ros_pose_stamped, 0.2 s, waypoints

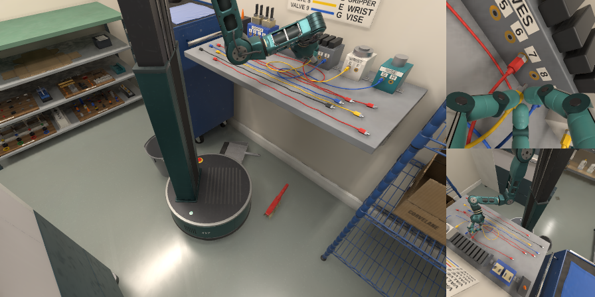R 496 197 943, 57 51 -64, 82 -43 38, 7, tips 0 -10 147, 11 7 151, -10 6 149. Base. Camera 162 -794 1391, -5 69 -72, 100 4 -3
pose: {position: {x: 0.4961, y: 0.1969, z: 0.9433}, orientation: {x: -0.733, y: -0.534, z: -0.420, w: 0.045}}
gripper: {position: 0.0069}
thumb: {thumb_x: 0.0000, thumb_y: -0.0104, thumb_z: 0.1475}
index: {index_x: 0.0113, index_y: 0.0065, index_z: 0.1511}
middle: {middle_x: -0.0102, middle_y: 0.0059, middle_z: 0.1493}
base: {forward: 0.0000, left: 0.0000, turn_left: 0.000}

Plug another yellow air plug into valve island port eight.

pose: {position: {x: 0.5075, y: 0.2056, z: 0.9362}, orientation: {x: -0.735, y: -0.530, z: -0.420, w: 0.044}}
gripper: {position: 0.0112}
thumb: {thumb_x: 0.0000, thumb_y: 0.0079, thumb_z: 0.1355}
index: {index_x: 0.0113, index_y: 0.0064, index_z: 0.1511}
middle: {middle_x: 0.0177, middle_y: -0.0100, middle_z: 0.1260}
